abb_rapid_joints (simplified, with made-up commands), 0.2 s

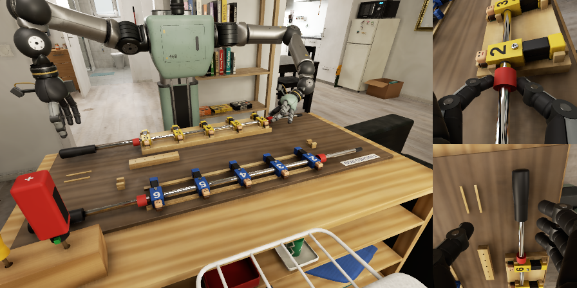R joints 135 64 -135 96 -84 19 -63, 491 -463 151, 1 3 -100, -100 1 -1, 79, tips 0 -49 145, 23 48 147, 0 48 147, -23 47 147. L joints 97 85 -125 107 -24 41 110, 458 288 45, 20 -85 -50, -93 0 -37, 24, tips 0 22 145, 23 -99 133, 0 -20 146, -23 -102 129. Torso joints 670. Base. Camera 1250 -247 424, -83 29 -47, 34 94 -2
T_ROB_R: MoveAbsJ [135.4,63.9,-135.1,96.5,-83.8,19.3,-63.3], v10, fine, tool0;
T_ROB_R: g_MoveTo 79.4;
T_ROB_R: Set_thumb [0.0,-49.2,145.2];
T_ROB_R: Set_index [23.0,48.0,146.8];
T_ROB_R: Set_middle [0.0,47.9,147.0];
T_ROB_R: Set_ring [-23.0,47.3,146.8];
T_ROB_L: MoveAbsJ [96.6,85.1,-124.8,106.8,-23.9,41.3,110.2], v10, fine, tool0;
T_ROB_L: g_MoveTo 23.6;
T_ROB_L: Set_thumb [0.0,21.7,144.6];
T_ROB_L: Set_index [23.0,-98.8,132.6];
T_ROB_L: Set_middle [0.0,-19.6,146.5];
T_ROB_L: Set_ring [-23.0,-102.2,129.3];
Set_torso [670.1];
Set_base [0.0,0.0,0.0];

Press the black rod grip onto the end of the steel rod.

T_ROB_R: MoveAbsJ [135.4,64.0,-135.1,96.6,-83.8,19.3,-63.3], v10, fine, tool0;
T_ROB_R: g_MoveTo 80.1;
T_ROB_R: Set_thumb [0.0,-49.7,144.9];
T_ROB_R: Set_index [23.0,48.4,146.8];
T_ROB_R: Set_middle [0.0,48.3,147.0];
T_ROB_R: Set_ring [-23.0,47.6,146.8];
T_ROB_L: MoveAbsJ [96.7,85.1,-124.8,106.9,-23.9,41.3,110.2], v10, fine, tool0;
T_ROB_L: g_MoveTo 7.6;
T_ROB_L: Set_thumb [0.0,12.7,141.6];
T_ROB_L: Set_index [23.0,-93.8,136.5];
T_ROB_L: Set_middle [0.0,-2.6,140.5];
T_ROB_L: Set_ring [-23.0,-96.6,133.9];
